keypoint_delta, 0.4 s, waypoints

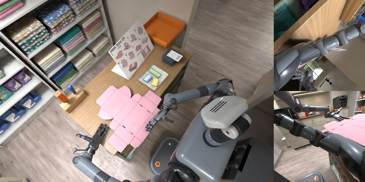R 113 1105 285, 18 67 -72, -95 -6 -29, 96, tips 124 2 32, 33 142 97, 6 153 101, -22 147 94. L -308 1007 264, 45 -61 65, -12 -76 -64, 96, tips 124 -1 32, 34 -145 95, 6 -153 101, -22 -144 97. Base. Camera 1970, -5 88 47, 100 6 0

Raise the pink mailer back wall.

R499500502500498499500499499t500499499i500500500m500500500r500497503 L543503596513499475546497468t500501500i500499499m500501501r500501500 B500500500
